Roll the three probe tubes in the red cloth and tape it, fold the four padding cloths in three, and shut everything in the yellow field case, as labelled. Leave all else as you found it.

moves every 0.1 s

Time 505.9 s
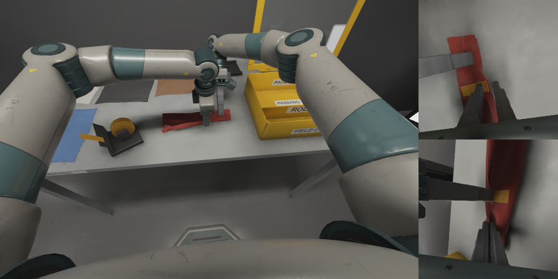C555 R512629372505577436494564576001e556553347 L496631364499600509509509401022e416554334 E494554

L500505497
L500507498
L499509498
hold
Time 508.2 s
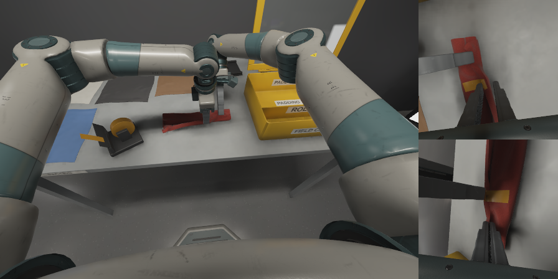C555 R513629372506577436494564576001e556553347 L496626363499599514509514401022e415550334 E494554

L501499503499500500500
L502499504498500500500
L502500504497500500500
L502502503497500500500
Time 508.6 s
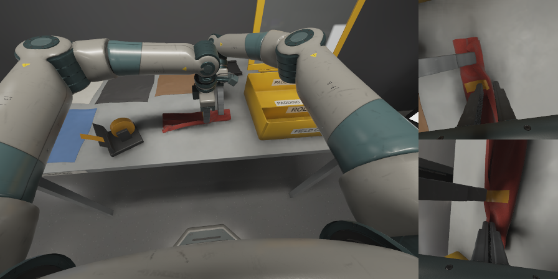C555 R513629372506577436494564576001e556553347 L497626364499599512509512401022e416550334 E494554

L501505501497500500500
L501508500
L500508499
L500507497499500500500
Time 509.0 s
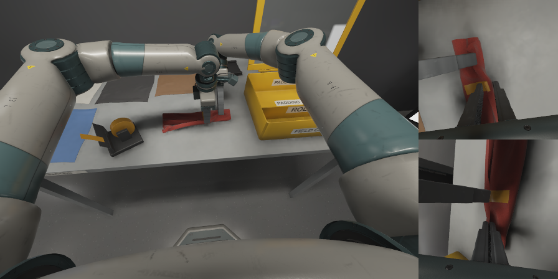C555 R513629372506577436494564576001e556553347 L497627365499600509509509401022e417552334 E494554

L500504494
L501503490
L501502488
L501503488
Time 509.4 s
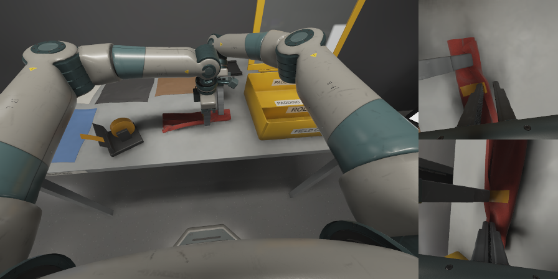C555 R513629372506577436494564576001e556553347 L497629363499600508509508401022e417553334 E494554

L501504491
L500506493
L500507495e500502500
L500507496
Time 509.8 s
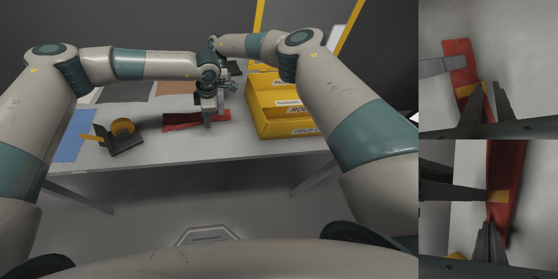C555 R513629372506577436494564576001e556553347 L497631361499600508509509401022e416554334 E494554

L500506498
hold
L500502499
L500501499
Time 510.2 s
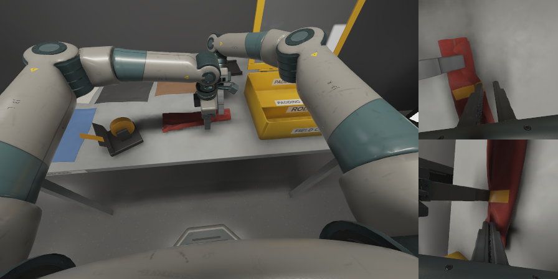C555 R513628372506577436494564576001e556552347 L497632360499600508509508401022e416553334 E494554

hold
hold
L500501499
L500501499499500500500
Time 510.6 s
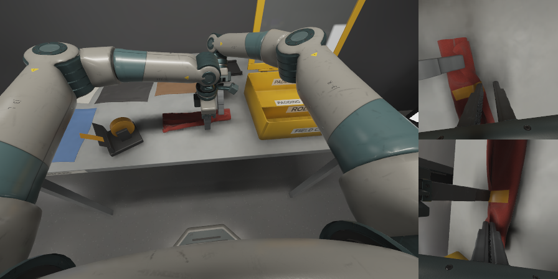C555 R513628372506577436494564576001e556552347 L497632360499600508509509401022e417553334 E494554

hold
hold
L500500499
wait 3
L499498499
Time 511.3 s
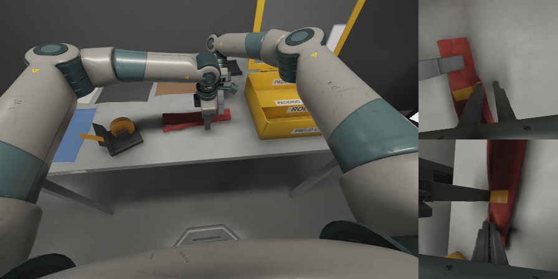C555 R513628372505577436494564576001e556552347 L498633360499600508509508401022e417554334 E494554

L499496499
L499492499501500500500
L500488499502500500500
L500484499504500500500
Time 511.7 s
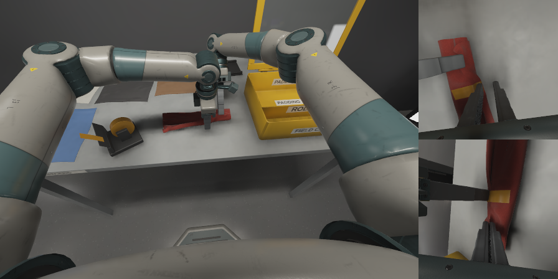C555 R513628372506577436494564576001e556552347 L497631360499600508509508401022e416553334 E494554

L500482499505500500500
L500482498506500500500
L500483497506500501500
L500486497505500501500
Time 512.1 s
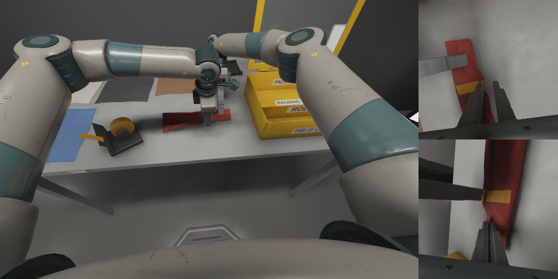C555 R513628372506577436494564576001e556552347 L497626360499599514509514401022e415549334 E494554

L501489497
L501493498502500500500
hold
hold
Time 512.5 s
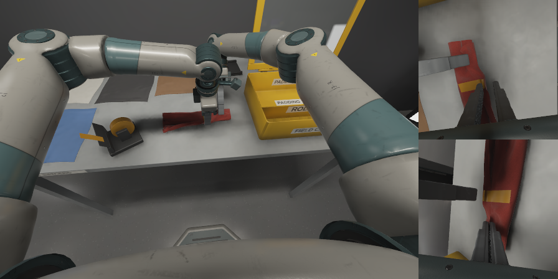C555 R513628372506577436494564576001e556552347 L498623360498599517509517402022e416547334 E494554

hold
L499499501
L499499503501500500494
L498500507502500500500
L497500511503500500492
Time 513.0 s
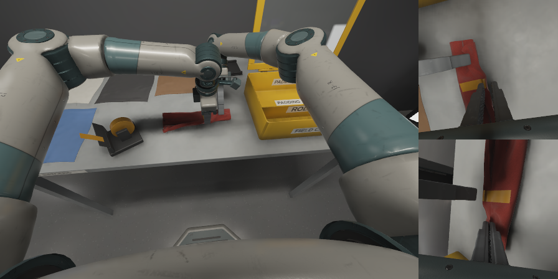C555 R513628372506577436494564576001e556552347 L497623361499598518509518402016e415547334 E494554

L496500515503500500500
L495500518504500501491
L496501520504500501500
L496501521504500501500
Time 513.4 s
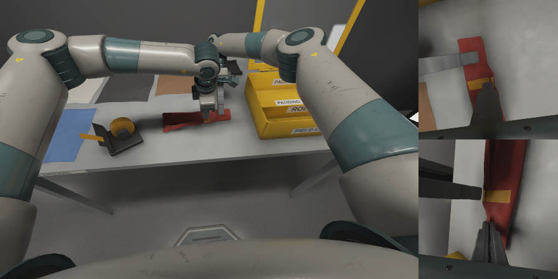C555 R513628372506577436494564576001e556552347 L496624365498598521509521403000e415547334 E494554

L497502521504500500500
L497504521
L497506520503500500500
L498508518
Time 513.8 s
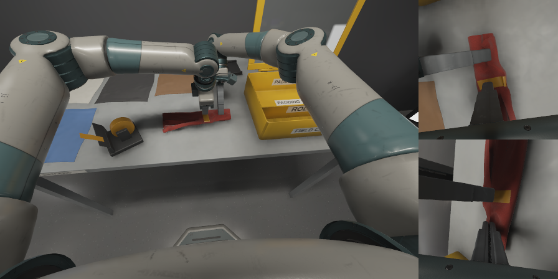C555 R513628372506577436494564576001e556552347 L495625373498597524509524403000e416548334 E494554

L499510512
L499511507
L499510503
L500507501
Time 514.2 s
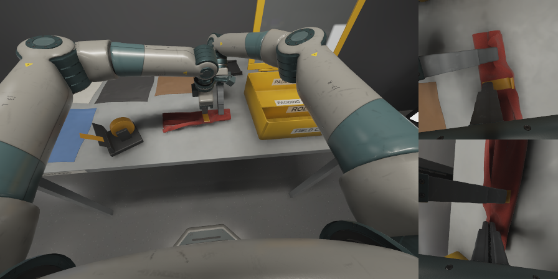C555 R513628372506577436494564576001e556552347 L495628376498597525509525404000e416550334 E494554

L500504499
hold
hold
L500501499
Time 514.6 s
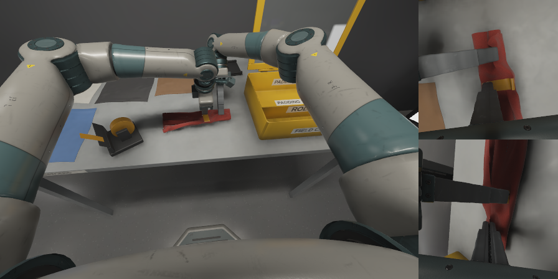C555 R513628372506577436494564576001e556552347 L495629376498597526509526404000e416551334 E494554

hold
hold
L500495498
L500488496501500500500
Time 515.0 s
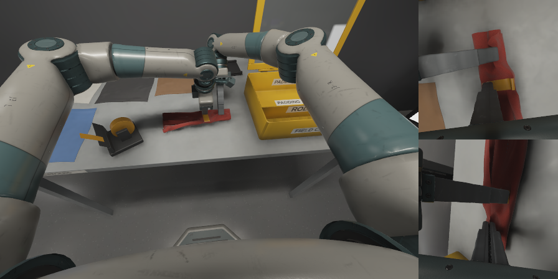C555 R513628372506577436494564576001e556552347 L495629376498597526509526404000e416551334 E494554

L500476494502502500500
L497465490503504500510
L487457485503507499507
L474453480504511498500
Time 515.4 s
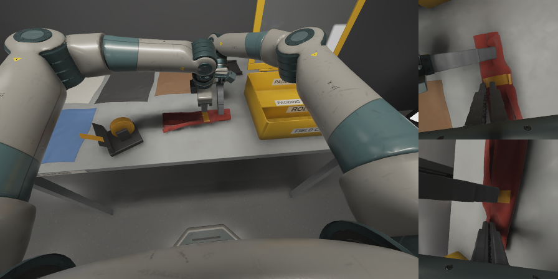C555 R513628372505577436494564576001e556552347 L494621374499596528506528404004e413546333 E494554

L460454476504513497505
R500499498500500500510 L450456473504515497506e433475472
R500498497500500500507 L445460472504515498500
R500500496500500500503 L445462473504516498500
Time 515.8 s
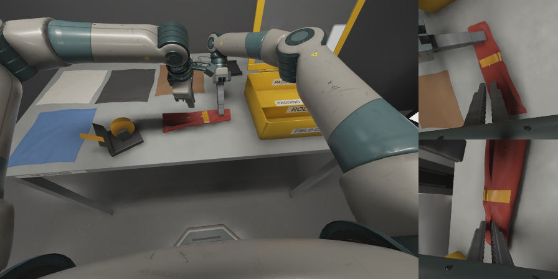C555 R513628372505577436494564576011e556553347 L481608367506594532493533406010e394538326 E494554

R500498495 L445463475505516498500
R500498494500500500506 L445464477505517497505
R501496494 L443465477505517497500
R501494495 L442466478506517497500
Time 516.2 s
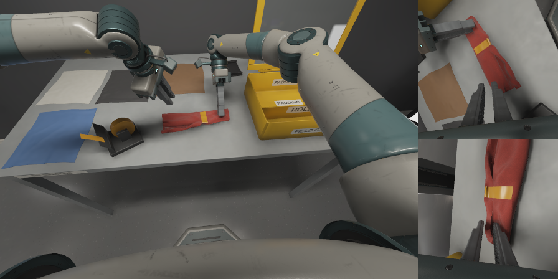C555 R513628371506576436494565576020e557552347 L464597360515592536477539411015e372535311 E494554

R501493498 L441469477506517498500
R501492502501500500504 L441473477506517498505e441504432
R500488505 L441479476506517498500e446508429
R499484508503500500500 L442485474506517497500e450513425
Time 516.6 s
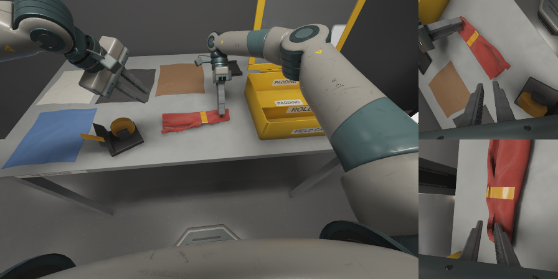C555 R513626371505577436494564576024e558551348 L447589354523589538464544418020e353536291 E494554

R497482506507500501500 L443491471506517497500
R494482503513500501500 L443495468506518497504
R489482498517500502500 L444497464506518497500
R483483493519500502500 L445497462506519497500
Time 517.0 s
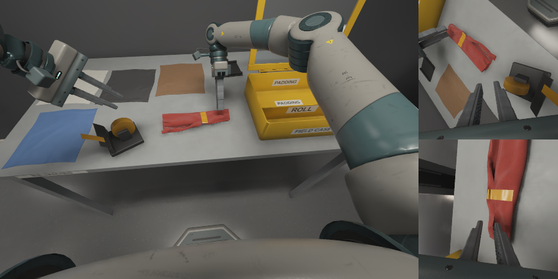C555 R512622373505582442493558581024e562543347 L429586346534586539452551429024e339542265 E494554

R478485488519500502500 L445497460507519498500
R475488484517500502500 L446499460507518498500
R478491484514500502500 L446502461506517498500
R484494486510500502500 L448507464505515498503
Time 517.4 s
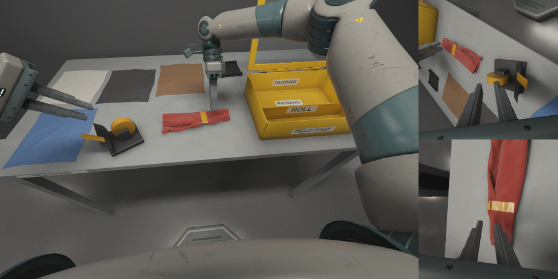C555 R504617370504592461492539592024e567533346 L410586333545581537440558445024e333547239 E494554

R491496491 L452513468504512498500
L458519472503510499500
L468519479502507499500
L478516485
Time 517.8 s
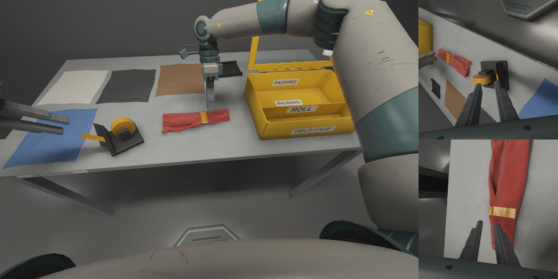C555 R501616368503594466492534594024e568530346 L396591324551579534435562455027e332550222 E494554

L488510491501502500500
hold
hold
hold
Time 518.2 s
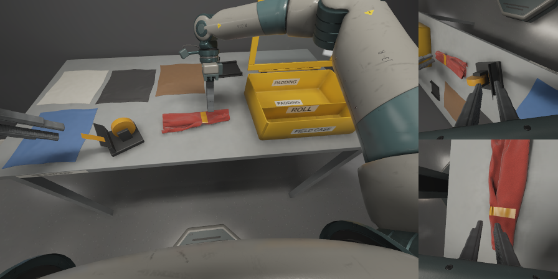C555 R501616368503594466492534594024e568530346 L393594322552578534435562457027e333550218 E494554

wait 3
L502498499
L503498499
hold
hold
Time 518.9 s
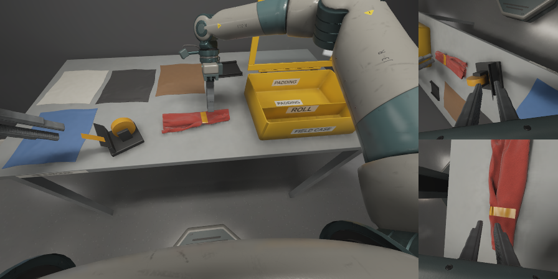C555 R501616368503594466492534594024e568530346 L393594322552578534434562457027e333550218 E494554

hold
hold
R499500498501500500500 L502501500
R495500497503500500500 L504504501500500500497
R489502494505500501500 L507509503
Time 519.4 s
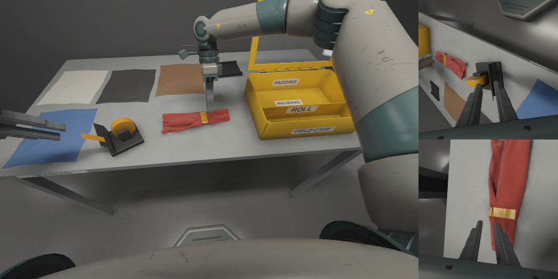C555 R500617368503594467492533594024e568530346 L393594322552579534434562457024e333550218 E494554

R483504492508500501500 L510513505500500500497
R478507489510500501500e489489498 L512516506
R474509488512500501500 L514518507500500500497
R473511487513500502500 L514519507
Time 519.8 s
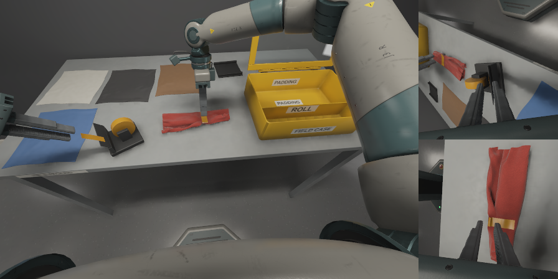C555 R493619365503597477492523597024e566527345 L397599324552579534434562457020e332550221 E494554

R473512487514500502500 L514518507
R474514487514500502500 L512514506
R475515487514500502500 L509510504500500501491
R475518487514500502500
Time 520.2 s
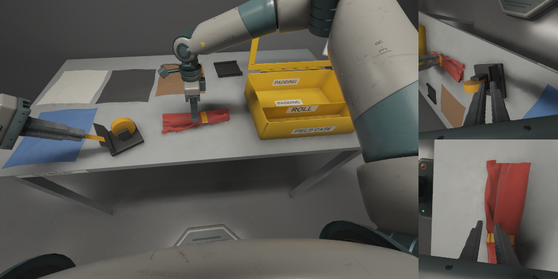C555 R485623361501600492491508599024e561523344 L400604327552579534434562457011e332551225 E494554

R477520488513500502500 L503502500500500500490
R484521491510500501500
R491521495507500501500
R497519497
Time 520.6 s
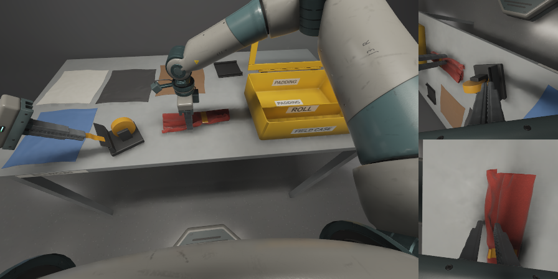C555 R480630359500600503491497600024e555523344 L400605327552578533434562457001e332551226 E494554

R500514499502500501496
R501508500
R501504500500500500493 L501499499
R501501501
